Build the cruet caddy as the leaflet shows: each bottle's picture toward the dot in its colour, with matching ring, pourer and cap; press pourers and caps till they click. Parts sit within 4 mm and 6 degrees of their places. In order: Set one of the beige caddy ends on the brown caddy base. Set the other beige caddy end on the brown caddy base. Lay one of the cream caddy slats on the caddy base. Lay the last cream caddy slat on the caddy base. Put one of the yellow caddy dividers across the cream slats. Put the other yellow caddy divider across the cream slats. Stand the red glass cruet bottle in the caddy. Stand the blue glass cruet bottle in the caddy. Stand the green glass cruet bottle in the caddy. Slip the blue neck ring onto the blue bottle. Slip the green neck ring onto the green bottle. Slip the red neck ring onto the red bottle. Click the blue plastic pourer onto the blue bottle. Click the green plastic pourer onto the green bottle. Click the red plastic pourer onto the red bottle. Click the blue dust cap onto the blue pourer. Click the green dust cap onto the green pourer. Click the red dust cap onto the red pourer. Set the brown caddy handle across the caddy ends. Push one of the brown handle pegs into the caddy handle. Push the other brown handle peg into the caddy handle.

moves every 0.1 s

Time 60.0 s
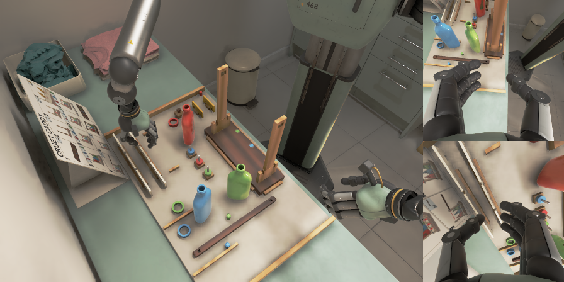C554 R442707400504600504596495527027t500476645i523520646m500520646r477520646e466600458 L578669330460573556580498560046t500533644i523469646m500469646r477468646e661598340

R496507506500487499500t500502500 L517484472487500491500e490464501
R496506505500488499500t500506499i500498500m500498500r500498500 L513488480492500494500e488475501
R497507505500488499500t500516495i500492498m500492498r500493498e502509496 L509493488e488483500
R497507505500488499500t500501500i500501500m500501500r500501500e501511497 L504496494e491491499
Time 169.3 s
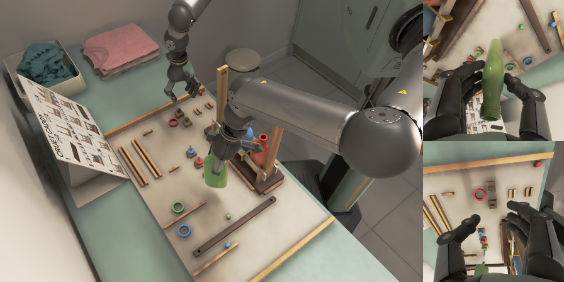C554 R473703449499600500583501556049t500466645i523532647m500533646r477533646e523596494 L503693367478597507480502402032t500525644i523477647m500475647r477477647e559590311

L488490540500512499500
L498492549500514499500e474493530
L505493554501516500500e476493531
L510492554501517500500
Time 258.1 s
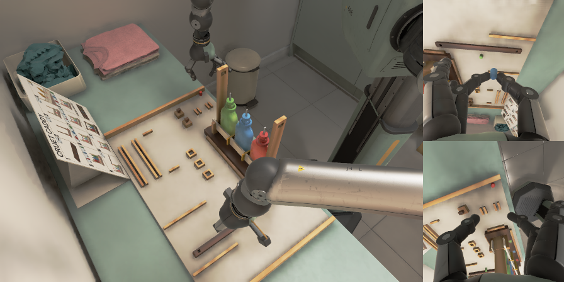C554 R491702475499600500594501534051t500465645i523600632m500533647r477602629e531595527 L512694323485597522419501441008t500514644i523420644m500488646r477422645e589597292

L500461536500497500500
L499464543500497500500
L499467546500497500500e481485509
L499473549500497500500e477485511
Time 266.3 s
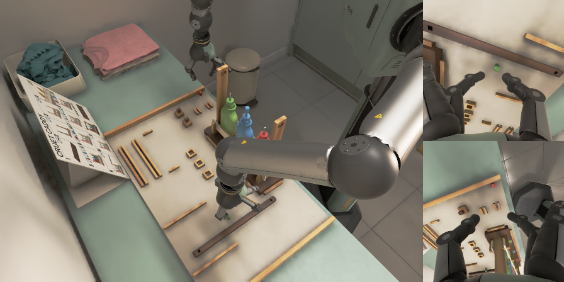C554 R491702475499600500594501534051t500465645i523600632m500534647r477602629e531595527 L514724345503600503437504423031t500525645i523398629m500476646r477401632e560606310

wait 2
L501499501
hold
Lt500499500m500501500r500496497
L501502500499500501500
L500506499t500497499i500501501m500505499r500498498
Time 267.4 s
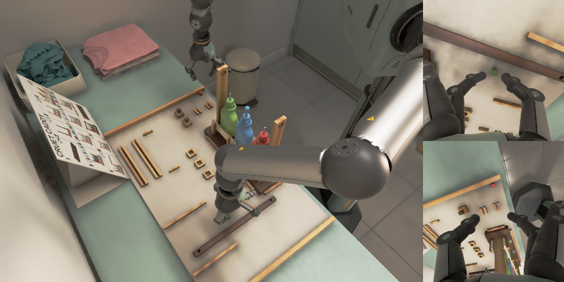C554 R491702475499600500594501534051t500465645i523600632m500534647r477602629e531595527 L513731343501600502437503422026t500523644i523398630m500479646r477398630e558610311

L500509500t500496501m500504501
L501504501m500503501
L501501501t500495500m500505500
Lt500494500m500506500
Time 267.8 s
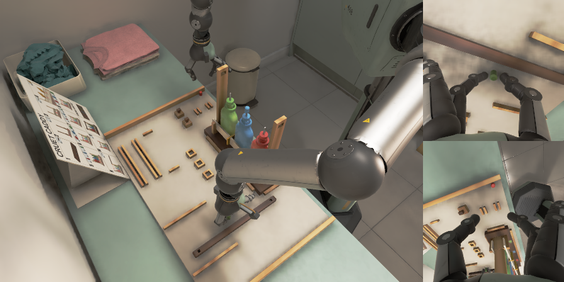C554 R491702475499600500594501534051t500465645i523600632m500534647r477602629e531595527 L513734343501600502437502422019t500520645i523402633m500483647r477397629e558612312

Lt500494500m500506500
Lt500495500m500506500
Lt500494500m500506500
L501498500t500497499i500496496m500505498r500501501
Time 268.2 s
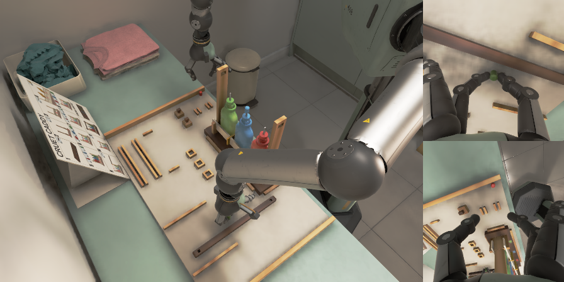C554 R491702475499600500594501534051t500465645i523600632m500534647r477602629e531595527 L513734343501600502437502422010t500515646i523402633m500487648r477397629e558612312

L501495500t500494497i500498498m500510495r500505504
L501490501t500492496i500502501m500515493r500506505
L501485501i500504503m500514494r500506505
L501482500t500491496i500504503m500514494r500506505
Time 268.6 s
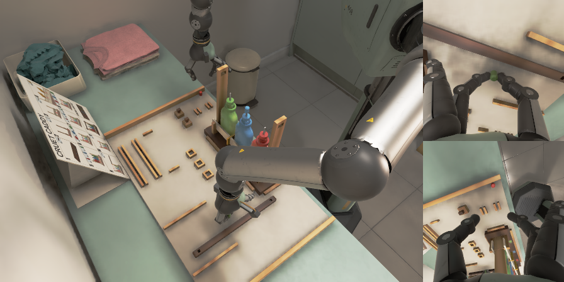C554 R491702475499600500594501534051t500465645i523600632m500534647r477602629e531595527 L512732343500600503437502422008t500515645i523406636m500489647r477402632e559610311

L501483500i500503502r500506505
L501487500r500507505
L502494500499500500500r500507504
Li500499499r500507504
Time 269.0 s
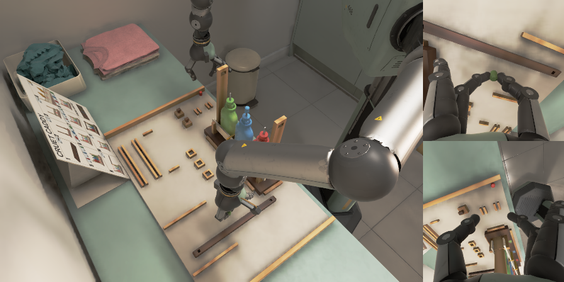C554 R491702475499600500594501534051t500465645i523600632m500534647r477602629e531595527 L513726343500600502437502422008t500514645i523413641m500488647r477409638e560607309

L501499501r500507504
Lr500507504
L501498501
L501493500r500505502
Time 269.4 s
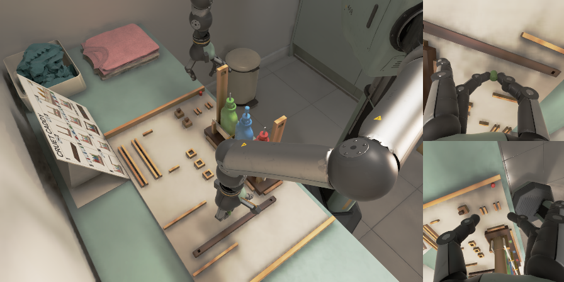C554 R491702475499600500594501534051t500465645i523600632m500534647r477602629e531595527 L513726343500600502437502422008t500514645i523416643m500488647r477417643e560607309

L501486500
L501475500r500503501e502487497
L501465501e503480495
L501457506
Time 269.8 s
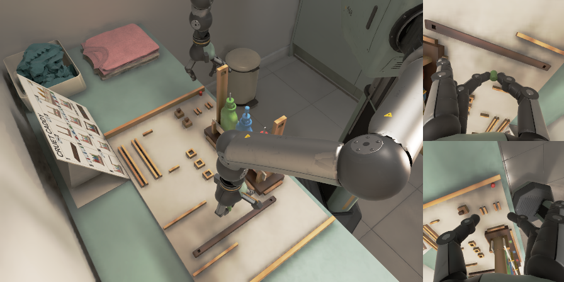C554 R491702475499600500594501534051t500465645i523600632m500534647r477602629e531595527 L512715343500600502437502422008t500514645i523416643m500488647r477422645e562601307

L500453513
L499453521
L498454529
L498456535e486478515
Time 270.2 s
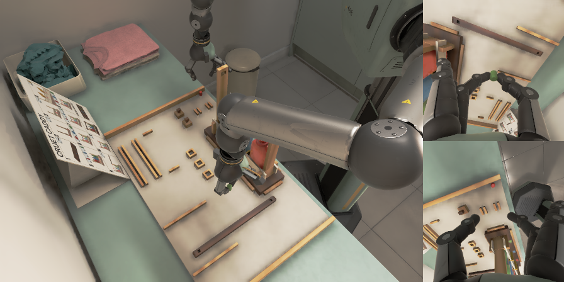C554 R491702475499600500594501534051t500465645i523600632m500534647r477602629e531595527 L512695352500600503437502422008t500514645i523416643m500488647r477422645e562593308

L498457539e482475521
L498458541e482469524
L499461542500500500500e483465528
L500464544e484466531
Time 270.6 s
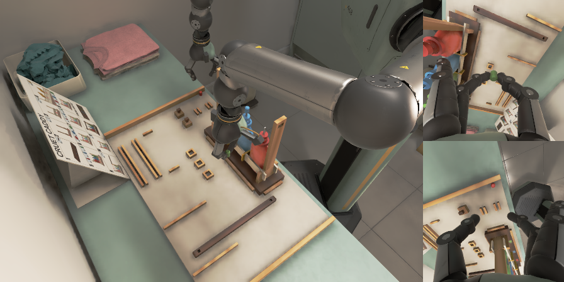C554 R491702475499600500594501534051t500465645i523600632m500534647r477602629e531595527 L510677370500600503437502422008t500514645i523416643m500488647r477422645e556579317

L503469547500499500500e484474531
L504475550e482483533
L505481553e483479539
L505488555e482482543
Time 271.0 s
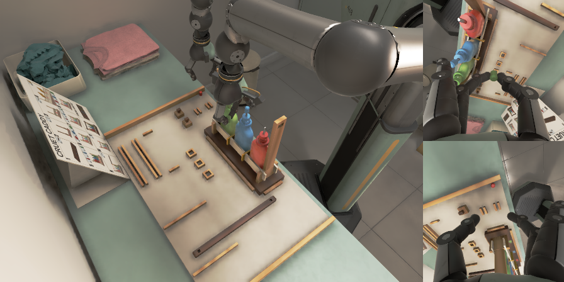C554 R491702475499600500594501534051t500465645i523600632m500533647r477602629e531595527 L511667389501600502438502422008t500514645i523416643m500488647r477422645e549568332

L505492556500500501500e481492543
L505499554501500501500e482500541
L504505547
L503509536
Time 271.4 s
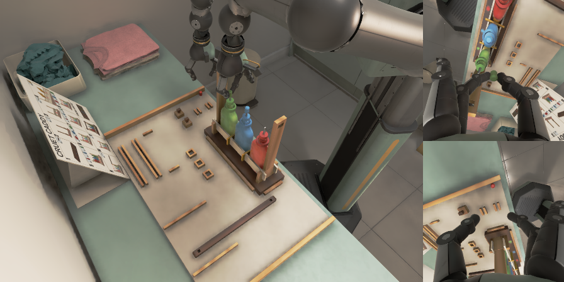C554 R491702475499600500594501534051t500465645i523600632m500534647r477602629e531595527 L513665415500600502437502422008t500514645i523416643m500488647r477422645e542567350

L502510524
L502509512
L502506503
hold
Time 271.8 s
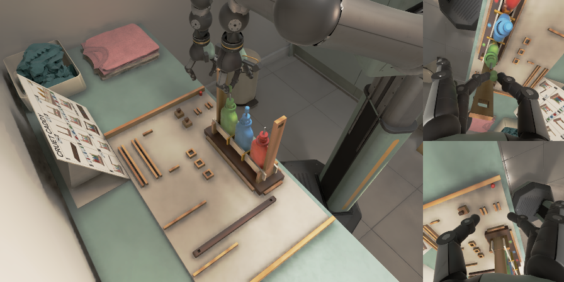C554 R491702475499600500594501534051t500465645i523600632m500534647r477602629e531595527 L513669422500600503438502422008t500514645i523416643m500488647r477422645e539569357

hold
hold
L501499500
hold
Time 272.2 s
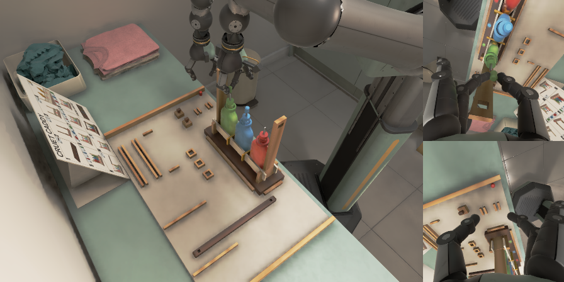C554 R491702475499600500594501534051t500465645i523600632m500534647r477602629e531595527 L513669422500600503438502422008t500514645i523416643m500488647r477422645e539570356

L502501501
L503502502501501500500
L503502503501501499500
L503502503
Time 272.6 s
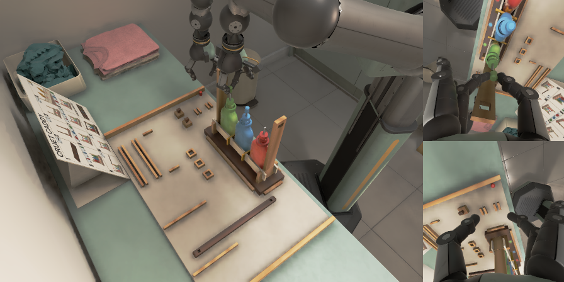C554 R491702475499600500594501534051t500465645i523600632m500534647r477602629e531595527 L514670423501600504437503423008t500514645i523416643m500488647r477422645e538570357

L503504502
L502504500
L501504499
L501505499
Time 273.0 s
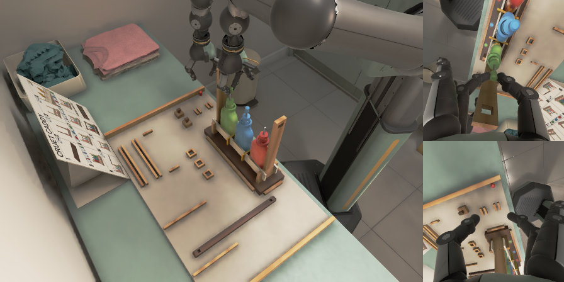C554 R491702475499600500594501534051t500465645i523600632m500534647r477602629e531595527 L514672424501600504437504423008t500514645i523416643m500488647r477422645e538572357

L502505499
L501504499
L501504500
L501505500
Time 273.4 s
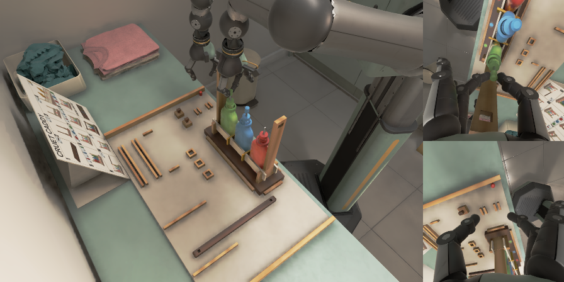C554 R491702475499600500594501534051t500465645i523600632m500534647r477602629e531595527 L514675424501600504437504422008t500514645i523416643m500488647r477422645e537573358

L501504500
L501504499
L502503499
hold
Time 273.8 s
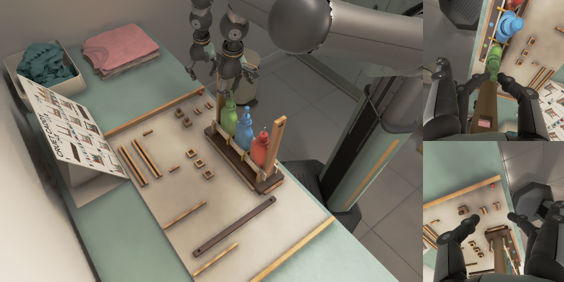C554 R491702475499600500594501534051t500465645i523600632m500534647r477602629e531595527 L514676424501600504437503422008t500514644i523416643m500489646r477422645e537574358

hold
hold
R500503502502498501500t500502500i500503497m500498500 L501501500t500494498i500496498m500511496
R499509505504495503500t500505500m500495500 L501500500t500498500i500499499m500504499
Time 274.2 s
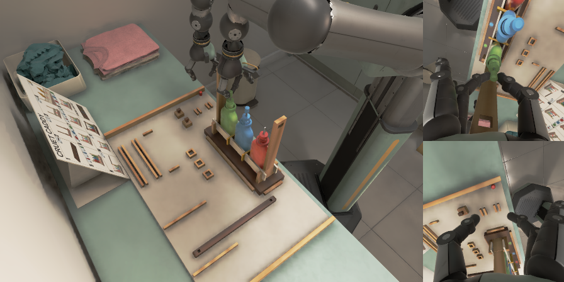C554 R491703476498600502593501536049t500466645i523600632m500533647r477602629e531595527 L514676424501600504437503422008t500514645i523415642m500489646r477422645e537574358

R498517509507491504500m500495500 Lt500501500i500501500m500499500
R497524513510488505500t500505500i500503497m500495500 Li500501501
R495527513511488505500t500505500m500495500 Lm500499500
R496529513511489504500t500502500m500498500e494519484 L502499499t500501500e499502501
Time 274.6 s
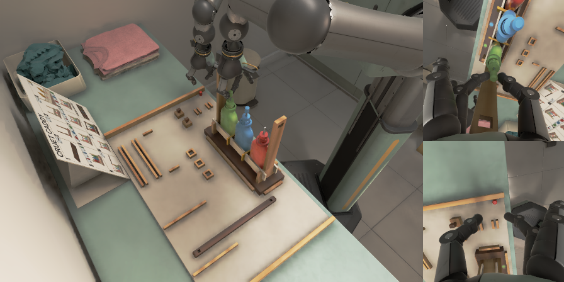C554 R489715482491598515586500551038t500471645i523599632m500527647r477602629e528599521 L514676424501600503437503422011t500516645i523415643m500487647r477422645e537574358

R498525509508492503500t500504499i500503497m500494499r500499501e497523489 L502494499t500503500i500498499m500496500r500496498e501496501
R500519505505495502500t500502500i500504497m500498500r500501500e498519493 L502489499t500508500i500492495m500492500r500489494e503491499
R500512503m500497499r500500501 L501481497i500488491r500486492
R501506501501499501500t500506499i500502498m500492498r500497503 L500475493t500504500i500492494m500496500r500486492
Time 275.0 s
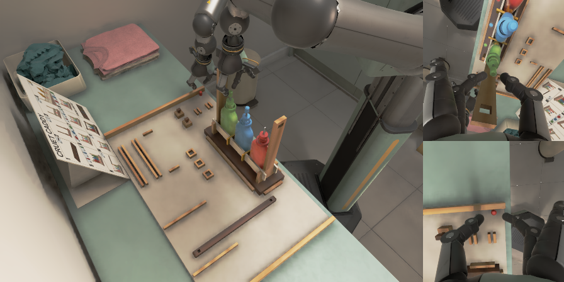C554 R488722484488597521582498557033t500473645i523601631m500524646r477603629e527606518 L514671423501600504437503422023t500521645i523410639m500481647r477413640e538571357

Rt500501500i500502498m500499500r500499501 L500476483t500501500i500489491r500489493
Ri500501499m500502501r500501499 L498481471i500489491r500490493
Rr500502498 L496491459i500491492r500493494
L495501449i500493494
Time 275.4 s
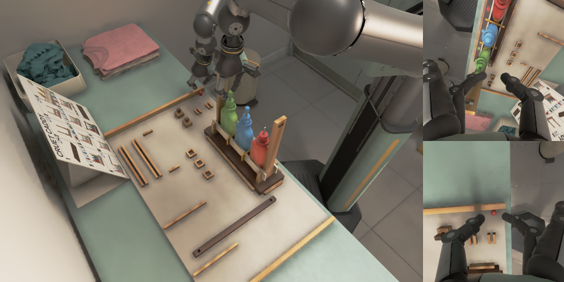C554 R488722484487597521582499557031t500475645i523602629m500523647r477601631e527607518 L512664409501600504437504423025t500523645i523402633m500480647r477399631e543567346

R501500499r500502498 L494508443i500496496e515504463
L494512442499500499500e516505465
L495517445r500498498e514510468
L495522447e513515470
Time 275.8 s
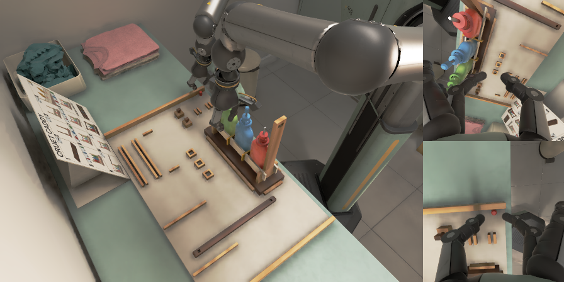C554 R488723484487597521582499557031t500475645i523602629m500524647r477601631e527607518 L509671384502600504437504423025t500523645i523398629m500480647r477402633e550569330

L494528449e511517474
R501499500 L494532451r500497498
L495533451
L495532451499500500500r500496496e510528478
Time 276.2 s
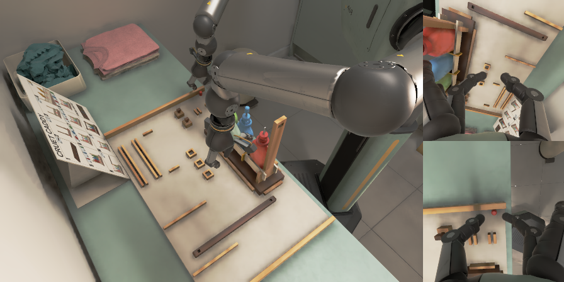C554 R488723484487597521582499557031t500475645i523602629m500524647r477601631e527607518 L506685362502600503437504423025t500523645i523398629m500480647r477401632e555577318

L496531451r500496497e510529480
L497529451e511528482
L497527452e510523486
L497526455499500500500e508522489
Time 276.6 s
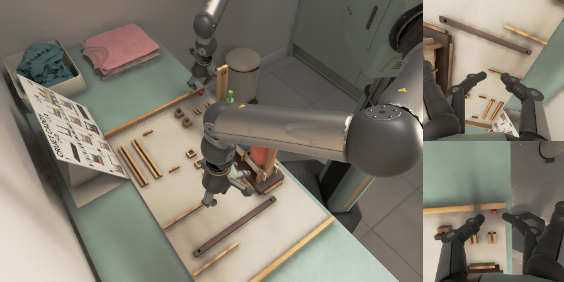C554 R488723484487597521582499557031t500475645i523602629m500524647r477601631e527607518 L505697342502600503437503422025t500523645i523398629m500480647r477398629e561589310

L497522462e506522491
L498516471
L499510481
L500504491
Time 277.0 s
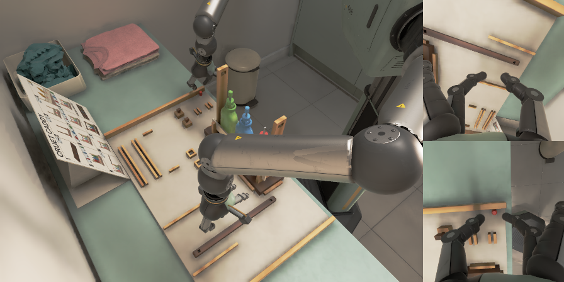C554 R488723484487597521582498557031t500475645i523602629m500524647r477601631e527607518 L503705328502600502437503422025t500523645i523398629m500480647r477398629e563596307

L501500498
L501499500
hold
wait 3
R501499502
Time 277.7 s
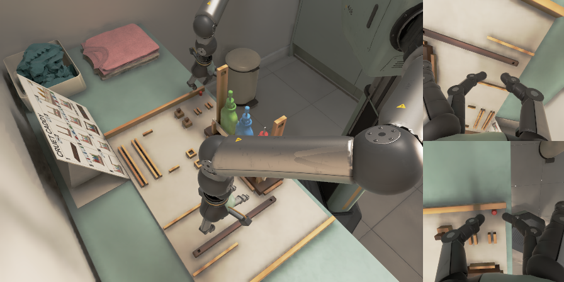C554 R488723484487597521582499557031t500475645i523602629m500524647r477601631e527607518 L503705327501600502437502422025t500523645i523398629m500480647r477398629e563596307

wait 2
R501500501
hold
R501500501t500501500m500498500r500502498
R501503501t500504500m500496500
